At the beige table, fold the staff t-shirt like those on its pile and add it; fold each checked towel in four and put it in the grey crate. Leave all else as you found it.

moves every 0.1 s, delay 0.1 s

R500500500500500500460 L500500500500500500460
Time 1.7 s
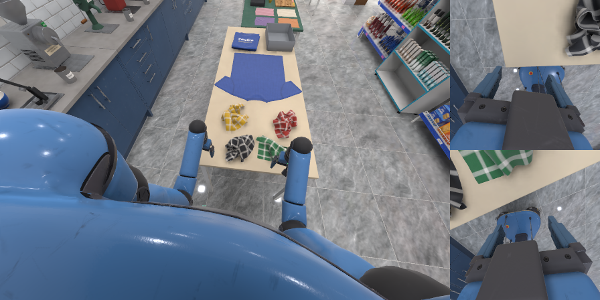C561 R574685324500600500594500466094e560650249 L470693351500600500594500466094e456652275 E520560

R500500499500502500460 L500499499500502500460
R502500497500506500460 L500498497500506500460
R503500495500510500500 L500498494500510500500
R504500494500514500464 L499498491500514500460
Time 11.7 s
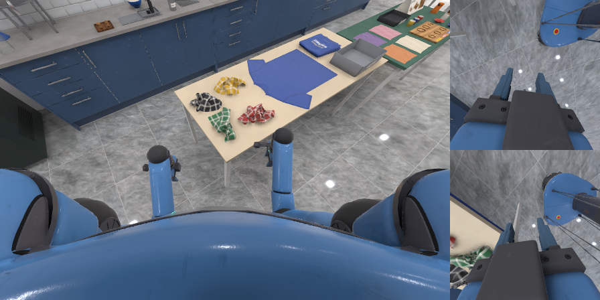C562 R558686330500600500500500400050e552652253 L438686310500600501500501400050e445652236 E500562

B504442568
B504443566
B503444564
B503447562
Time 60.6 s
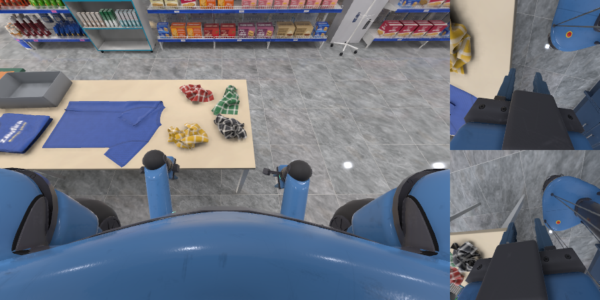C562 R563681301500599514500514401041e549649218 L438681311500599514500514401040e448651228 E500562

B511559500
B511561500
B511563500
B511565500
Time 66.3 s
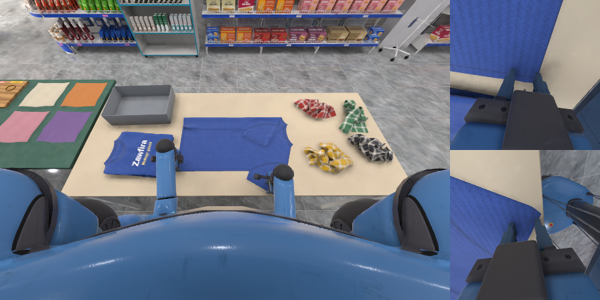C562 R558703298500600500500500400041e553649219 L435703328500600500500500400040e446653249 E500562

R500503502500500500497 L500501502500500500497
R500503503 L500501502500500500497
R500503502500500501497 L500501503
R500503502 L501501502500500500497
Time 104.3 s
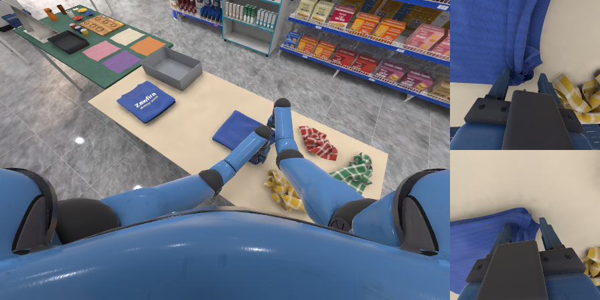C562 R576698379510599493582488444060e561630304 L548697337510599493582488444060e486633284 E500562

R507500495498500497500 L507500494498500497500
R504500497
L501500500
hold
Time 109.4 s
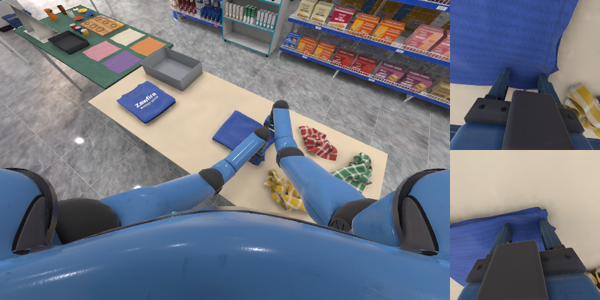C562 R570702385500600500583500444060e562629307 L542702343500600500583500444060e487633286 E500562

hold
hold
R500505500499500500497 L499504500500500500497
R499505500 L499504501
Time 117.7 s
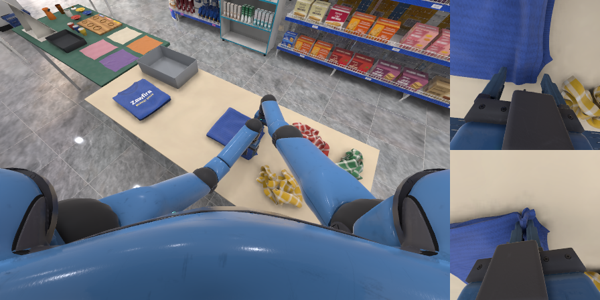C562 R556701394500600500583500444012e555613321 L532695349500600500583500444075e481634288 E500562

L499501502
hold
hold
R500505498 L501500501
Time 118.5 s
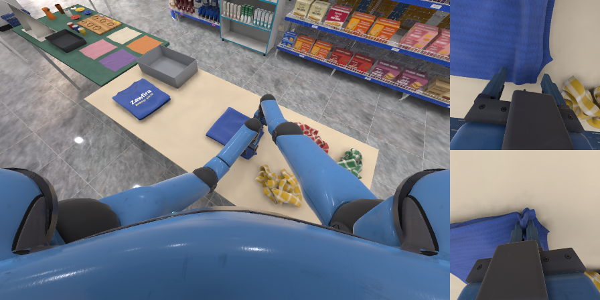C562 R555701395500600500583500444012e555611321 L531695350500600500583500444075e481634288 E500562

L500509501504500505500
L500511501504500506500
L499510500504500506500
L500509500
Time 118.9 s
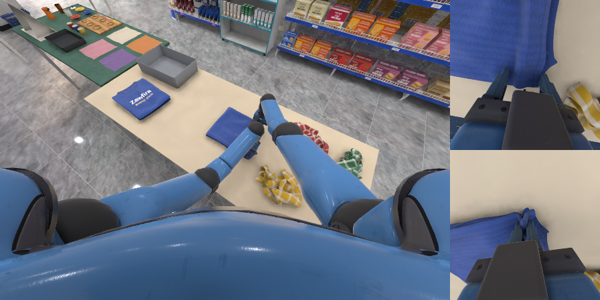C562 R555701395500600500583500444012e555611321 L531699349493600505582509444066e483634287 E500562

L500508500
L500508501
L500507501
L500505500
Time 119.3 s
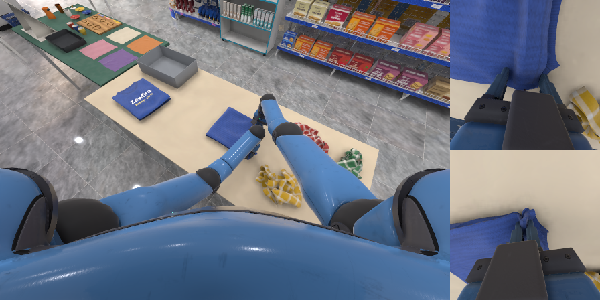C562 R555701395500600501583500444012e555612321 L531702349491599506582511444066e484634287 E500562

hold
hold
L499504501500500501497
L498504501
L498504501
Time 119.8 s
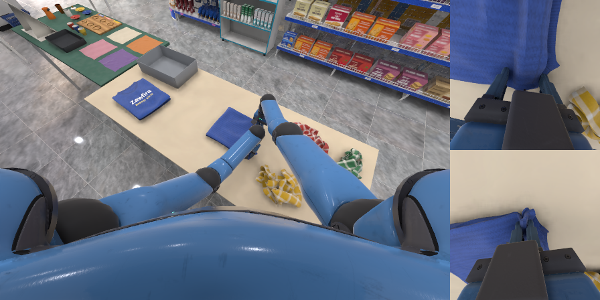C562 R555701395500600501583500444012e555612321 L531702350491599506582511444066e484633287 E500562

L497504501501500501500
L497504502
L497504501501500501497
L497505501
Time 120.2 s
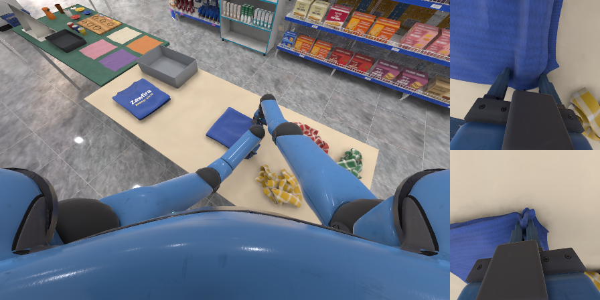C562 R555701395500600501583500444012e555611321 L531702350490599507582512444063e484633287 E500562

L497504501500500502497
hold
L497505501501500501497
L497504501501500501500
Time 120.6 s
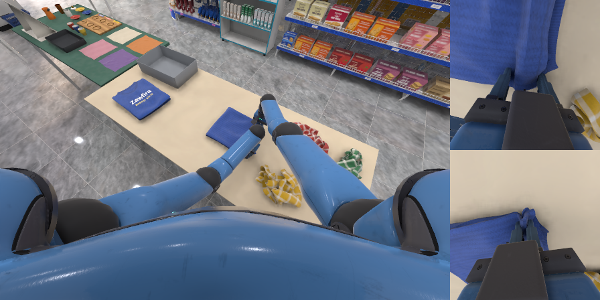C562 R555701395500600501583500444012e555612321 L530702351489599507582513444057e484633287 E500562

L497504501501500501497
L497505501
L497504501500500501497
L496504502500500502500
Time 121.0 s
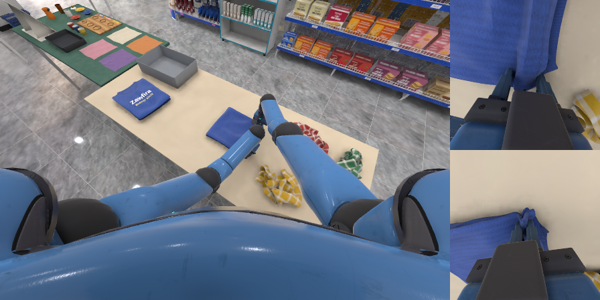C562 R555701395500600501583500444012e555611321 L530702351489599508582514444052e484633287 E500562

L496504502501500502497
hold
L497504500501500501497
L497505501501500502500
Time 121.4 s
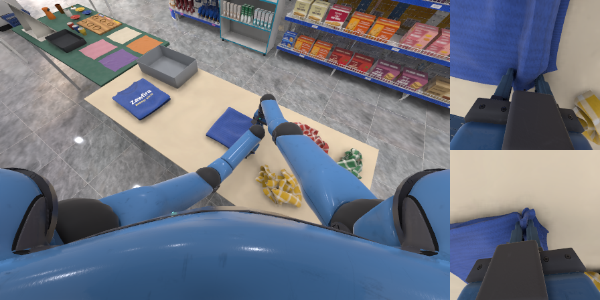C562 R555701395500600501583500444012e555612321 L529702351487599509582515445047e484633287 E500562

L497505501501500502497
hold
L497505501501500502497
L496505501
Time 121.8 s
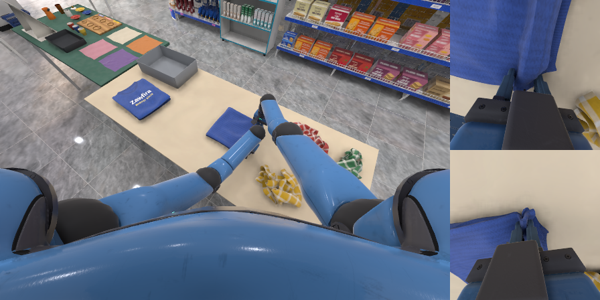C562 R555701395500600501583500444012e555612321 L529702352486598510582517445043e484633287 E500562

L496505501500500502497
L496505501501500502500
L497505501501500502497
hold
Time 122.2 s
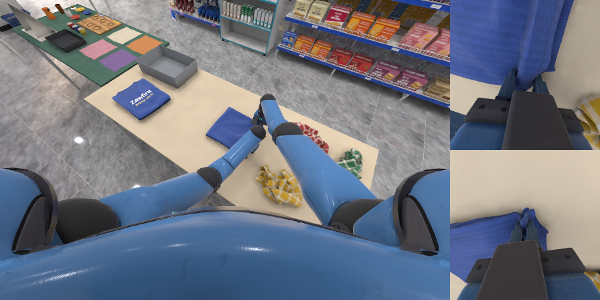C562 R555701395500600501583500444012e555611321 L528702352484598511581520445038e485633287 E500562

L497505500501500502497
L496505501
L496505501500500502497
L496505501500500502500
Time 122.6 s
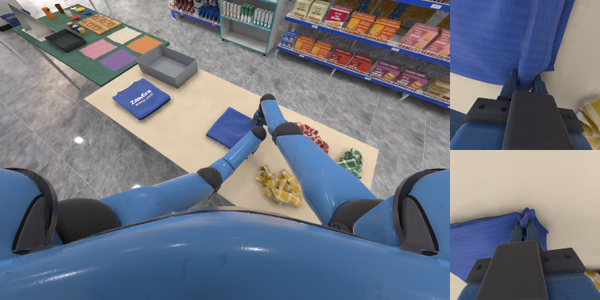C562 R555701395500600501583500444012e555612321 L528702353482598513581522445034e485633287 E500562

L497505500501500502497
L497505500
L497505500500500501497
hold
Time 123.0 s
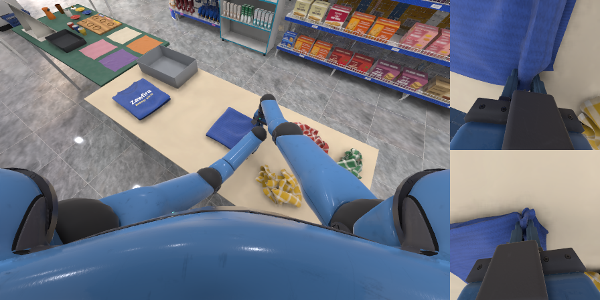C562 R555701395500600501583500444012e555612321 L527702353480597514580524446030e485633287 E500562

L498505500499500501497
hold
L498505499499500500497
hold
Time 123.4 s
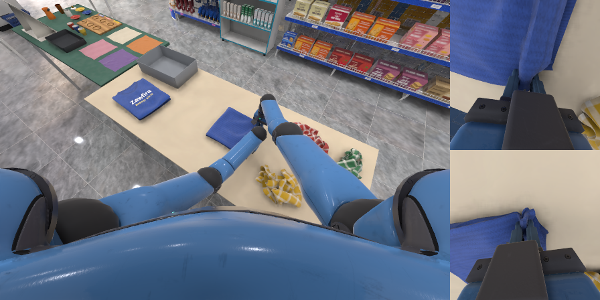C562 R555701395500600501583500444012e555612321 L527702353480597514580524445027e485632287 E500562

hold
L498504499500499501490
L498504499500499501490
L499505499499500500490
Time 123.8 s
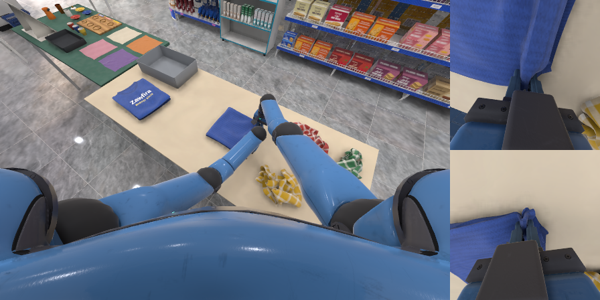C562 R555701395500600501583500444012e555612321 L527702353480597514580524446020e485633287 E500562

L499505499499500500490
L499505499499500500492
L500505498499500500492
L500505498499500500492
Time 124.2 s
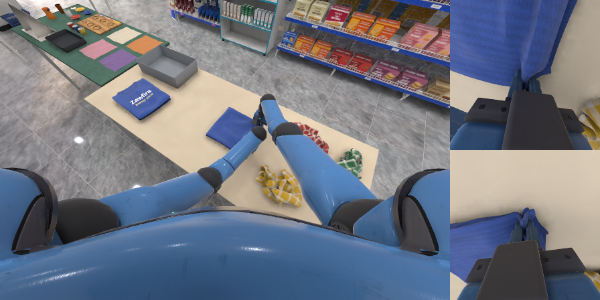C562 R555701395500600501583500444012e555612321 L527702353480597514580525446016e485633287 E500562

hold
hold
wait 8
R500499500500500501500 L499502499498500498500
R499496500 L499498499
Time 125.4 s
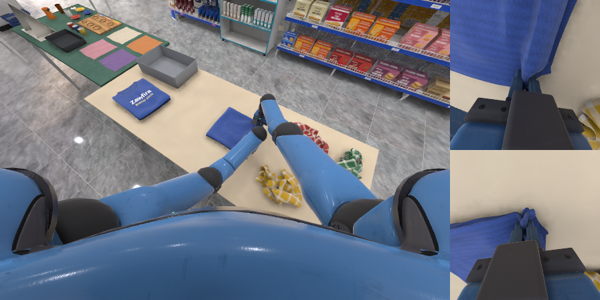C562 R555701395500600501583500444012e555611321 L527702353479597514580525446015e486632287 E500562

R499492501501500502500 L499492500498500497500
R498488501502500503500 L498487501497500496500
R498486501502500503500 L498485500497500496500
R498486501502500503500 L498485500497500497500
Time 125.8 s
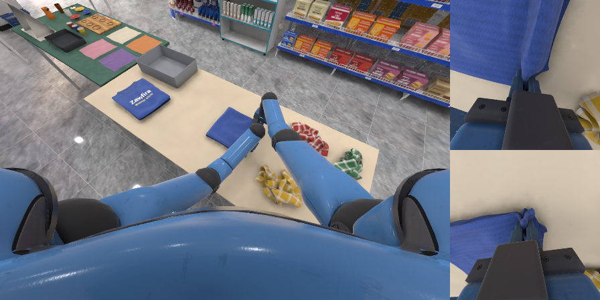C563 R554698395497600502583504444012e555617316 L526698353484598511581520445013e483634286 E500562

R499489501502499503500 L499487501498500497500
R500493500 L500491502499500498500
R500496500500500501500 L500496500499500499500
hold
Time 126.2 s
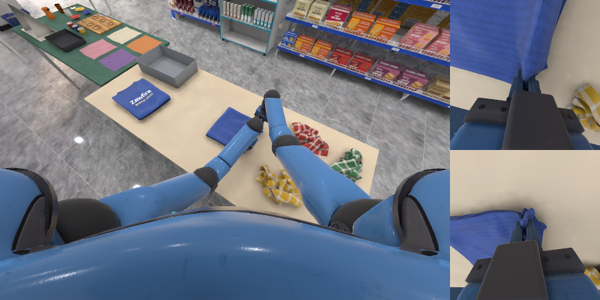C562 R554693395493600505583508445012e556621314 L526693354488599508582514445013e482634287 E500562

hold
L500499500
hold
L500499499
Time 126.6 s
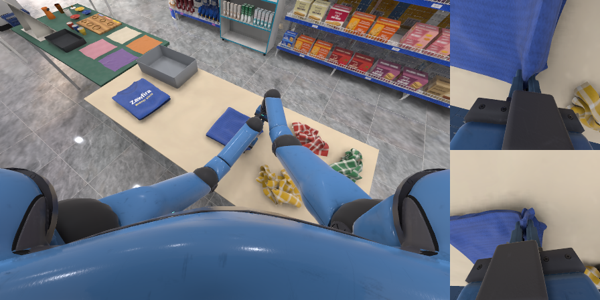C562 R554693395493600504583508444012e556621314 L526692354489599508582514445013e482634287 E500562

L500498499
hold
hold
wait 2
R500498500 L500498500
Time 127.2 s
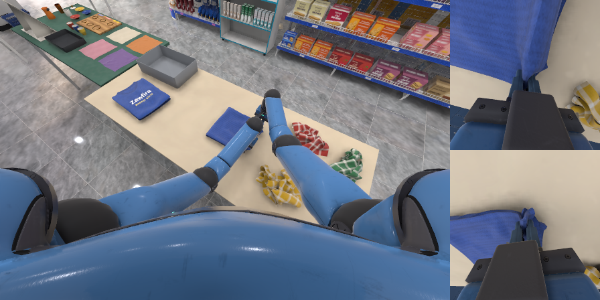C562 R554693395493600504583508444012e556621314 L526692353488599508582514445013e482634287 E500562

R500493500e500494500 L500494500e500493500
R500487500e500486500 L500487499e500486500
R499480500e500481500 L500480499e500481500
R499475499e500481499 L500475499e500480500
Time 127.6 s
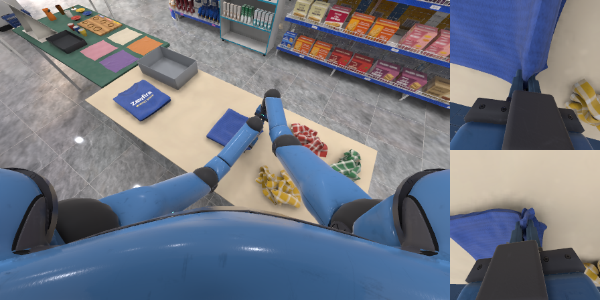C563 R554692395493600504583508444012e556622314 L526692353488599508582514445013e482635287 E500562

R500474499e500481498 L500474499e500479500
R500478499e500480499 L499478499e500479500
R500479500e500480500 L500479500e500479500
R500481500e500480500 L500481500e500480501
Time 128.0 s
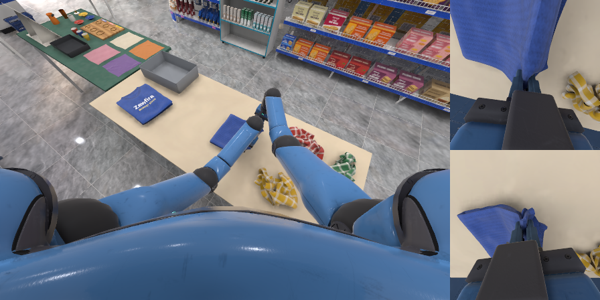C562 R554691395493600505583509444012e556622314 L526690353489599508582514445013e482635287 E500562

R500481500e500480500 L500481500e500480500
R500479500e500480500 L500480500e500480500
R500480500e500480500 L500480499e500480500
R500481499e500481500 L500480499e500480500
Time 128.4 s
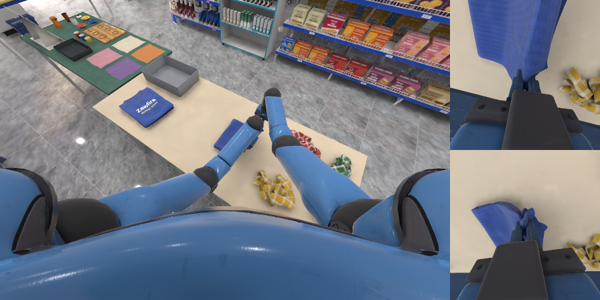C562 R554691395493600504583509444012e556622314 L526690353489599508582514445013e482635287 E500562

R500480499e500481499 L500481499e500480500
R500480500e500480500 L500480500e500480500
R500483500e500480501 L500483500e500480500
R500489500e500482501 L499489500e500483500
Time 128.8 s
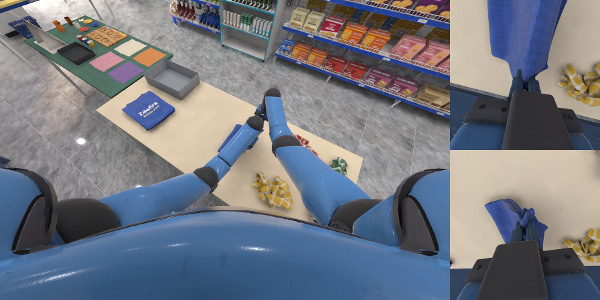C562 R554691395493600504583509444012e556622314 L526691353489599508582514445013e482635287 E500562

Re500491500
hold
hold
L501498500
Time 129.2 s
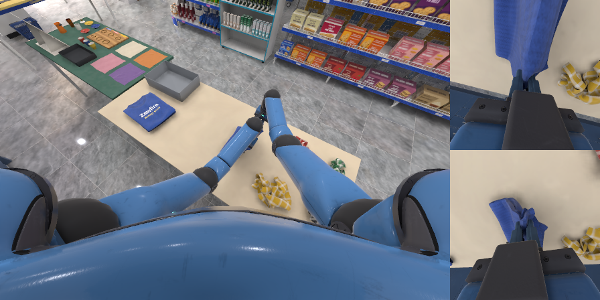C562 R554693395493600504583508444012e556620314 L526692353489599508582514445013e482634287 E500562

hold
hold
hold
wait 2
R500493499501500500500 L500494499501501499500
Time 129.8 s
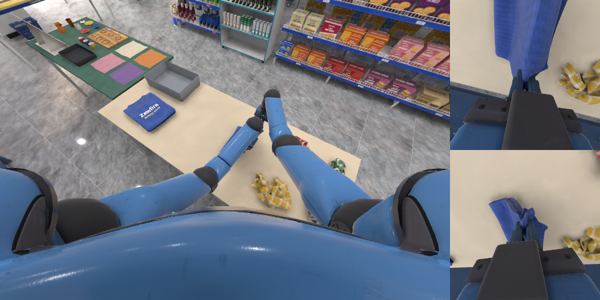C562 R554693395493600504583508444012e556620314 L526692353489599508582514445013e482634287 E500562

R500487498502500499500 L499487498502501498500
R500481497503500499500 L499481497503500497500
R500475497504500499500 L499476496505500497500
R500473496504501499500 L499474496505501496500
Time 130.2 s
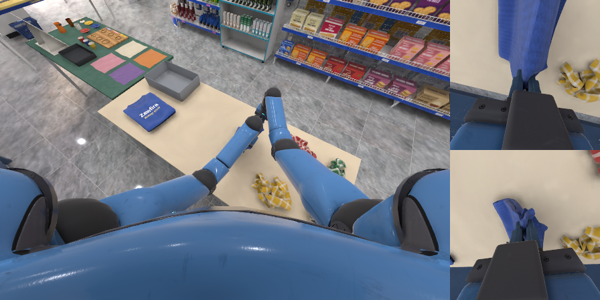C563 R554688395494600507583509445012e556624310 L526687353492599511582513445013e480636285 E500562

R500473496504501499500 L499475497505501496500
R500474497504500499500 L499474498505500496500
R500475496503500499500 L499475497505500496500
R500478493503500499500 L499478493504501496500
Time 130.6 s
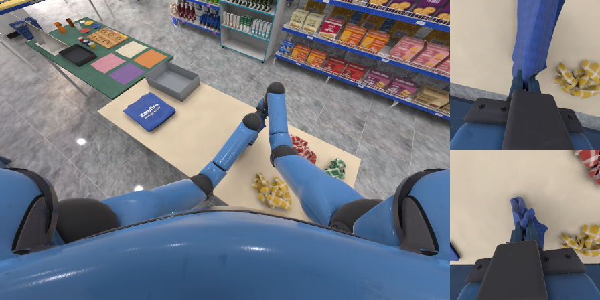C562 R554676394495599514583512445012e555629306 L525676352498598519583513445013e477639281 E500562

R499482488504501499500 L499482488504501497500
R498487481503501499500 L498487482503501498500
R498491476503501499500 L497491477502501498500
R498493475503501499500 L497493475502501498500
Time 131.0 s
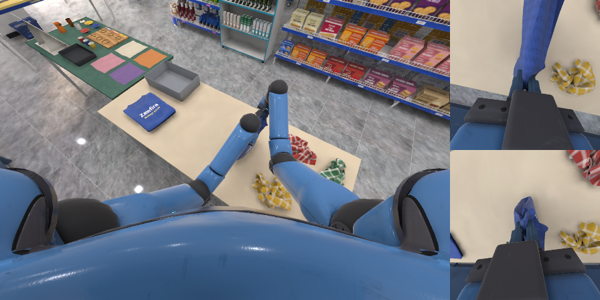C563 R554668388497598519582513445012e555633300 L525668347503597525582512445013e475642276 E500562

R498494475503501500500 L497494475502501498500
R498495475503501500500 L497494476501501499500
R498495475502501499500 L497494476501501499500
R498494476502501499500 L497494476502502498500
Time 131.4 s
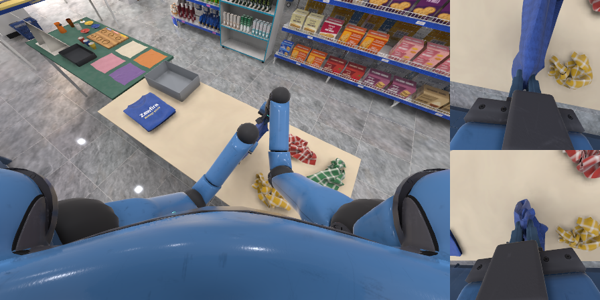C562 R553665377498597524581515444012e554641290 L523665336506596528582511444013e471646269 E500562

R498494476503501500500 L497494476502502498500
R498494475503501500500 L497493475501501498500
R499494475503501499500 L497493475501501498500
R499495475503501499500 L497494476502501498500
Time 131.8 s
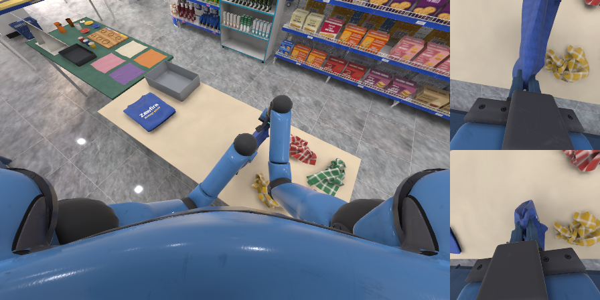C562 R552662366499596528581517443012e554645280 L522662325510595530581510442013e466649262 E500562

R498495475503501500500 L497494476502501498500
R498494475503501500500 L497494475502502499500
R498494476502501499500 L497494476502501499500
R499496481502501499500 L498494481501501498500
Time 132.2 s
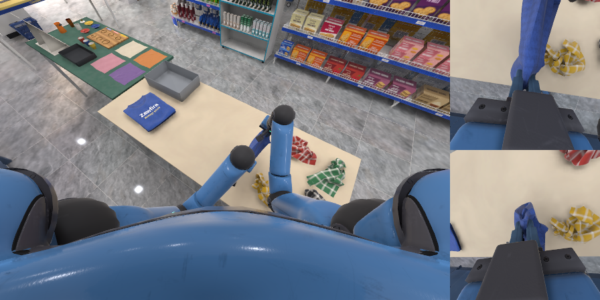C562 R551659354500595532580519443012e553649270 L521659314512594533580510441013e462651256 E500562

R499497487 L498496487
R500499494501501500500 L499498493
hold
hold
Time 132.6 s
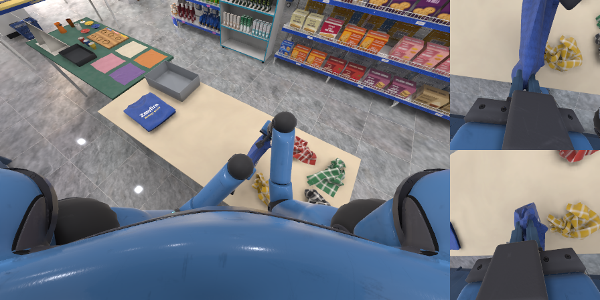C562 R551658348501594534579520443012e553651264 L520658308514593534580509441013e459652253 E500562

R500500501 L500500501501500500500
hold
hold
hold
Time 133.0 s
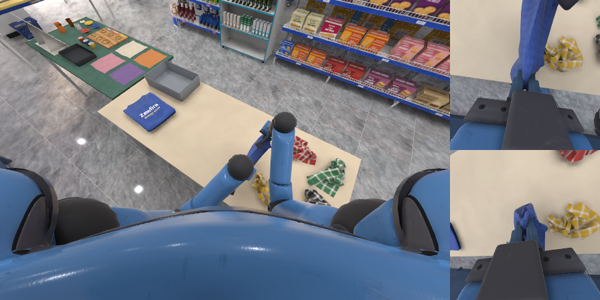C563 R551658348501594534579520442012e553651264 L520658308514593534580510441013e459652252 E500562

hold
B501502500
B504505500
L499499500 B507510500
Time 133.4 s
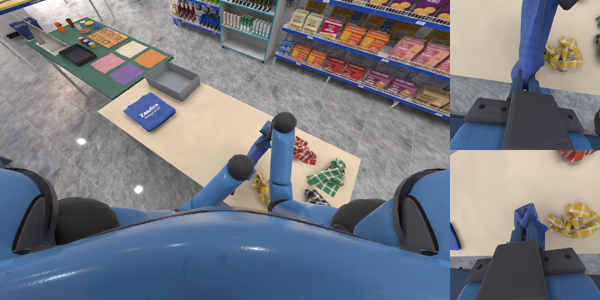C562 R551658348501594534579520442012e553651264 L520658308514593535580510441013e459652253 E500562

B510515500
B514520500
B517524500
B520528500
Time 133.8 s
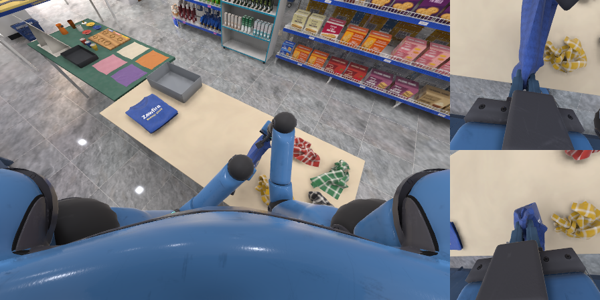C562 R551658348501594534579520442012e553651265 L520658309514593535580510441013e458652253 E500562

B522532501
B525536501
B528540500
B530543500
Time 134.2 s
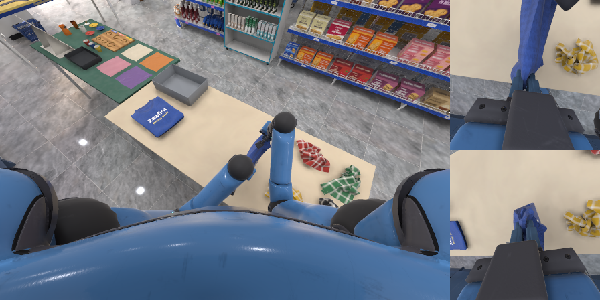C562 R551658348501594534579520442012e553651264 L520658308514593535580510441013e458652253 E500562

B532546500
B534549500
B536551501
B537553501
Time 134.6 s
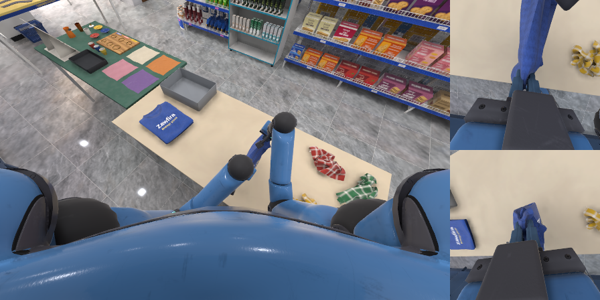C562 R551658348501594534579520442012e553651264 L520658308514593535580510441013e459652253 E500562

B538554500
B539556500
B539557501
B539557501
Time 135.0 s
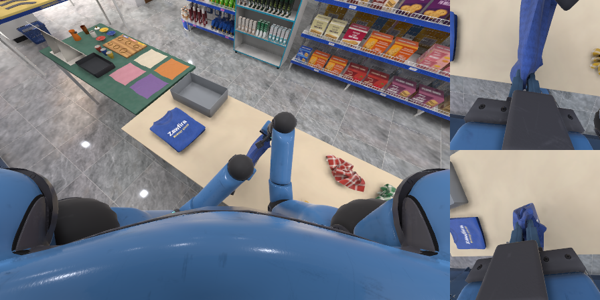C562 R551658348501594534579520442012e553651264 L520658308514593535580510441013e459652253 E500562

B540557500
B540556500
B539556501
B538554501
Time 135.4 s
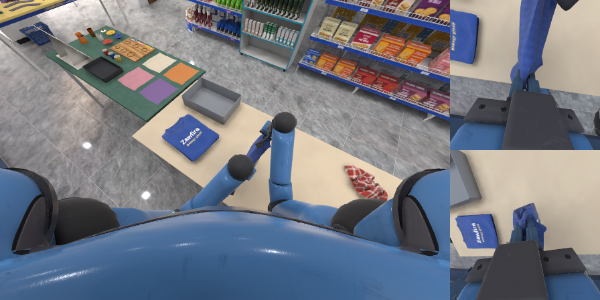C562 R551658348502594534579520442012e554651264 L520658308514593534580510441013e459652253 E500562

B537553500
B535551500
B533549500
B532546500
